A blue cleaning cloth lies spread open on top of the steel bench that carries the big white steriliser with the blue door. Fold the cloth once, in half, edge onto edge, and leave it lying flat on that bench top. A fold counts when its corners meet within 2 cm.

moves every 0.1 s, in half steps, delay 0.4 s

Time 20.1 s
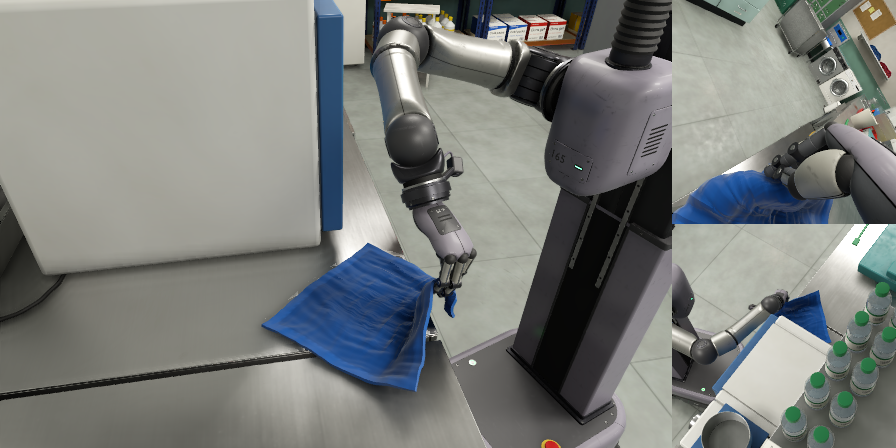C536 R538620378497600493548495413000t512544601i519542605m502544608r489539602e529568473

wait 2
R508500496t505525482i496478488m503483490r500501500
R513502492t503509494i498491495m502495494r500508501
R522502486501502498500t500485503i500510501m501509497r499514501
R525498483502504497500t500474504i500513500m501514499r500518500
R525490481503508495500t499471504i499512499m501515498
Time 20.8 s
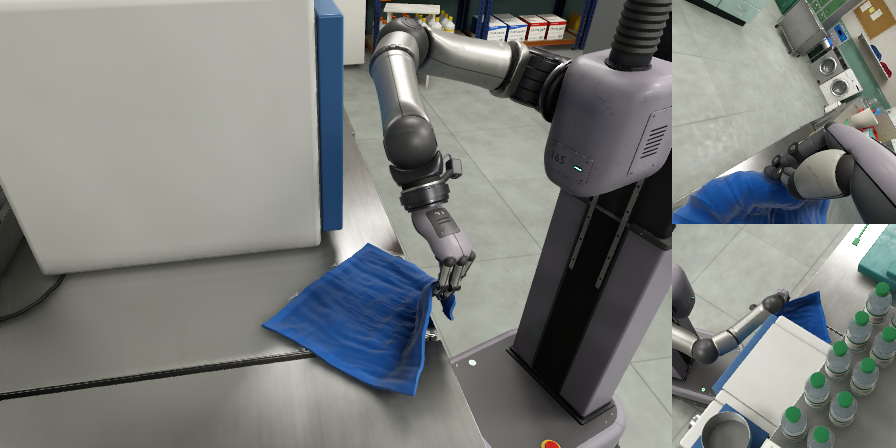C536 R538620378497600493549495413000t512544601i519542605m502544608r489539602e529568473

R523480479503508495500t499478501i499511499m502513498r501508499
R513468484503508495500t500493500m501505499r501504499
R504460491502506494500t500501500i499504500m500502500
R499468497r500501500
R498484499m500499500
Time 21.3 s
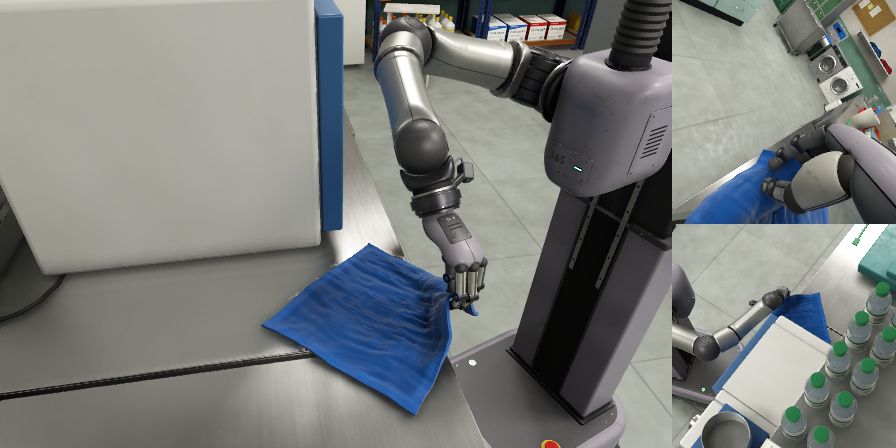C536 R542620374499600495546496411023t513521605i519555605m503558605r489557603e530566469

Ri499501500
Rm501498500
hold
Rm501497500
R502500501
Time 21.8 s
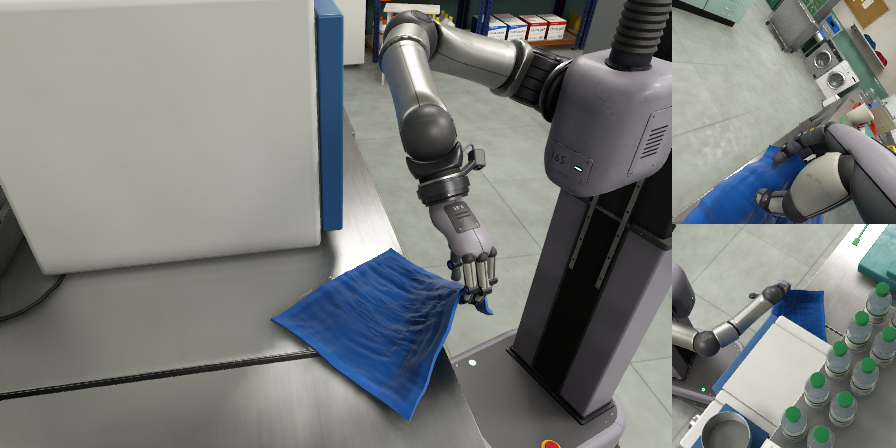C536 R543614373502600496542495410030t512519604i518560605m503562605r489560602e531564468

R498512499m500497500
R498526496m500497500
R494536494m500496500
R496536492i500501501
R497532493
R498524496i500502501
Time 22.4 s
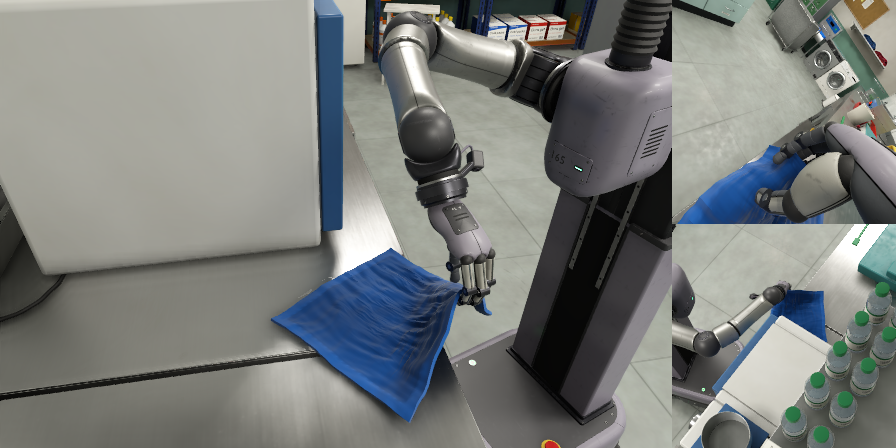C536 R542616373502600496543495410029t512519604i517559605m503561605r489560602e531565468

R499514497m501497499
hold
Ri500502500m501498499
hold
hold
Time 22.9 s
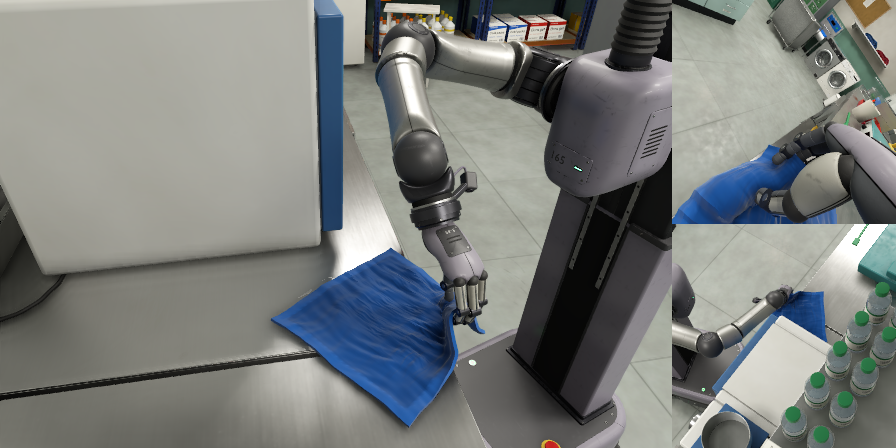C536 R541623371502600496543495410028t512519604i518559606m503559606r489560602e530568466

Ri500503500
Rm500512500r500514500
Rm500517502r500518501
Rm500518502r500518500
Rm500518500r499518498
Rm500518498r499518496
Rm500518497r499517495
Rm500518495r499514495
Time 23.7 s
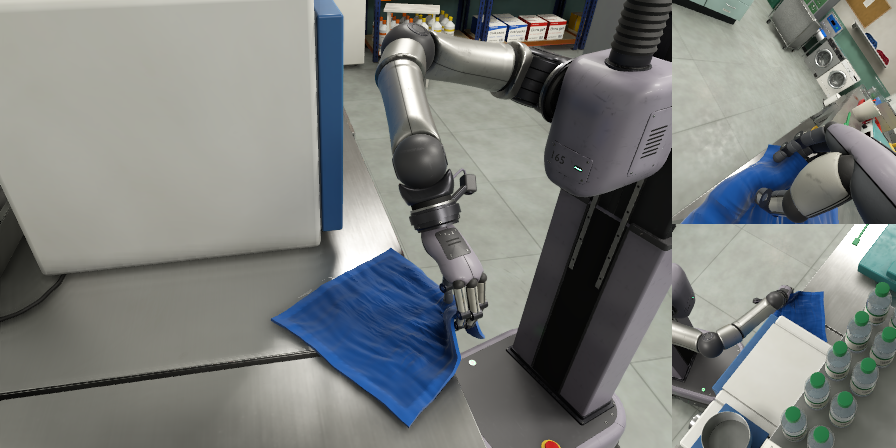C536 R541623371502600496543495410035t512519604i518562606m503572607r489574603e530568466

Rm500516495r499510496
Rm500512496r500507498
Rm500508497r500505498
Rm500505498r500505498
hold
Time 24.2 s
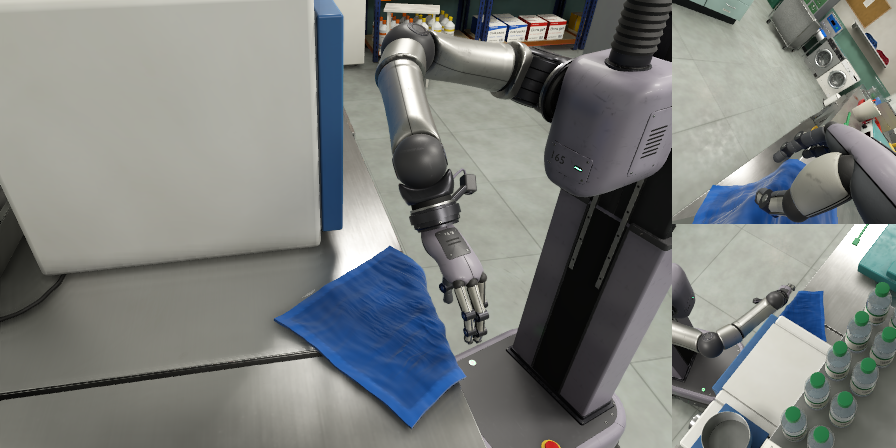C536 R541623371502600496543495410049t512519604i518562606m503599603r488599597e530568466

hold
hold
hold
hold
hold
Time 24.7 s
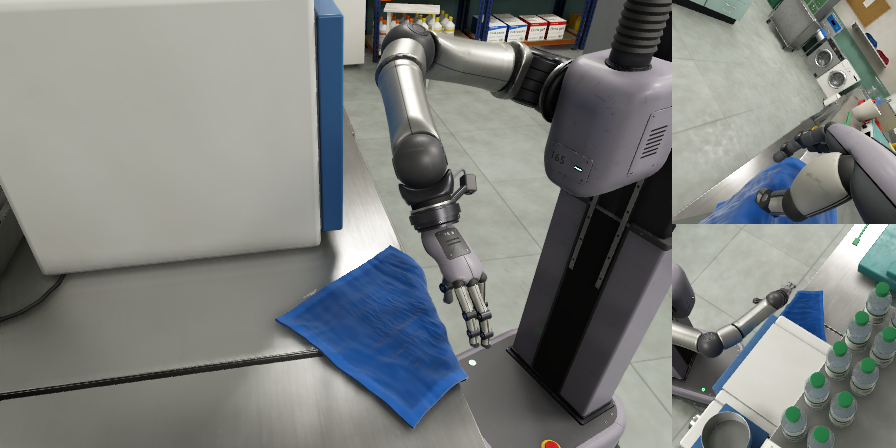C536 R541623371502600496543495410054t512519604i518562606m503610599r488607594e530568466

hold
hold
hold
hold
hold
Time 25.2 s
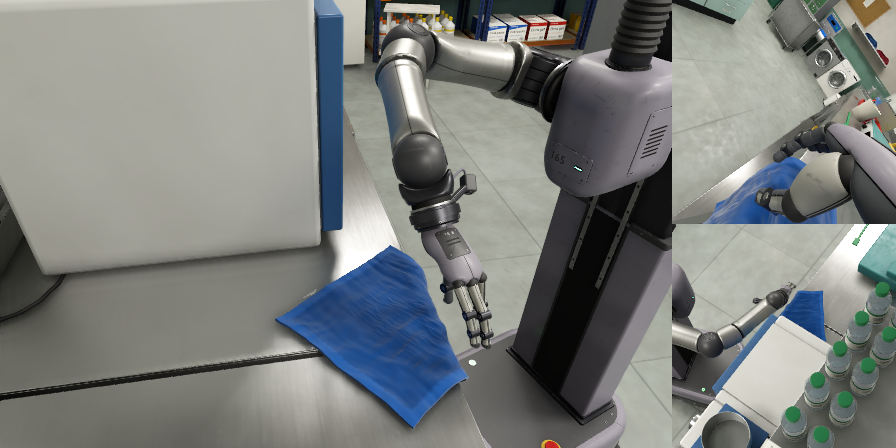C536 R541623371502600496543495410054t512519604i518562606m503610599r488607594e530568466

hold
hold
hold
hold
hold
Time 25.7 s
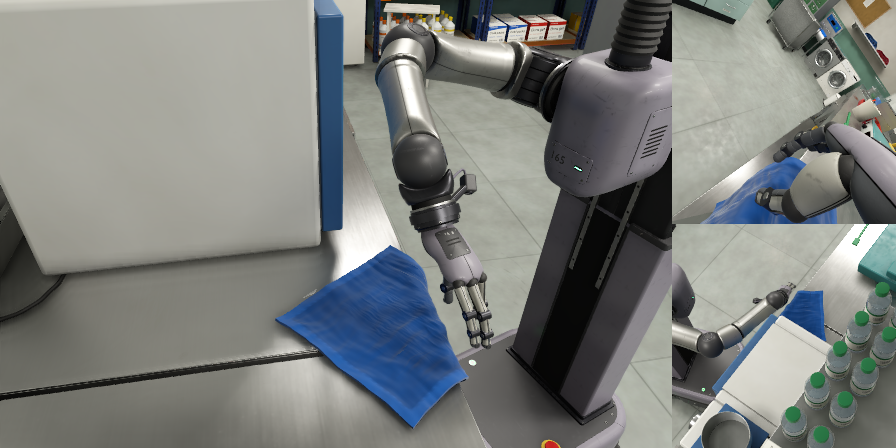C536 R541623371502600496543495410054t512519604i518562606m503610599r488607594e530568466

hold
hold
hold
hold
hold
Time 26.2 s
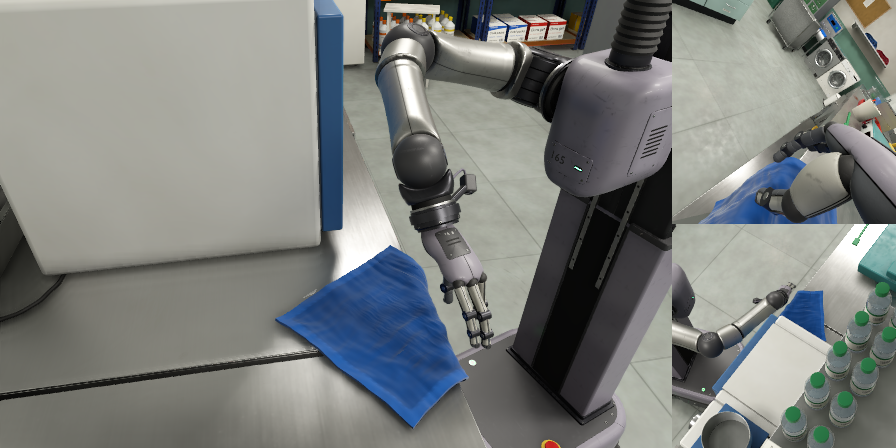C536 R541623371502600496543495410054t512519604i518562606m503610599r488607594e530568466

R491494511504502512500t500502500i500496500m500471506r502474508e502488508
R478490522507504526500m500467506r502471508
R467482536507506540500
R460478543508506549500m500488500r500486501
R453478546508510553500m500488500r500488500
